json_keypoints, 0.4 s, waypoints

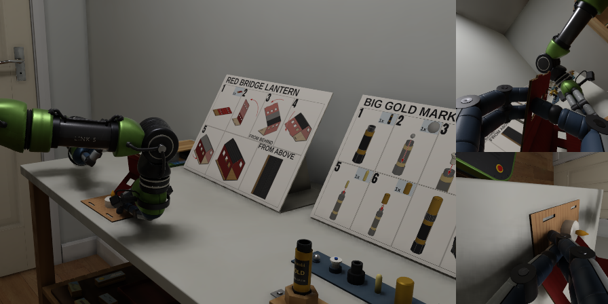R 512 -55 797, -29 68 -67, -27 61 74, 0, tips 0 30 137, 12 29 155, -12 28 155. L 473 77 947, 46 -81 36, -44 -56 -70, 0, tips 0 6 127, 12 -8 130, -12 -8 130. Base. Camera 440 -1142 1236, 25 93 -26, 97 -25 2
{"right": {"points": [547.2, -137.1, 877.5, 515.1, -61.0, 789.8, 509.6, -48.8, 804.7], "thumb": [0.0, 30.1, 137.3], "index": [11.5, 28.8, 155.2], "middle": [-11.5, 28.0, 154.9]}, "left": {"points": [417.7, 174.4, 903.5, 468.4, 71.4, 939.9, 477.1, 82.6, 953.9], "thumb": [0.0, 6.3, 126.9], "index": [11.5, -8.3, 130.0], "middle": [-11.5, -7.7, 129.9]}, "base": [0.0, 0.0, 0.000]}

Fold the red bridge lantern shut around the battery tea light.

{"right": {"points": [543.2, -133.8, 866.7, 511.8, -60.9, 776.2, 506.4, -48.1, 790.6], "thumb": [0.0, 33.9, 133.1], "index": [11.5, -0.6, 149.0], "middle": [-11.5, -3.5, 147.1]}, "left": {"points": [375.6, 153.5, 891.7, 407.8, 42.4, 925.2, 412.2, 50.8, 942.8], "thumb": [0.0, -5.5, 118.9], "index": [11.5, 1.9, 122.8], "middle": [-11.5, 4.2, 123.1]}, "base": [0.0, -0.2, 0.000]}
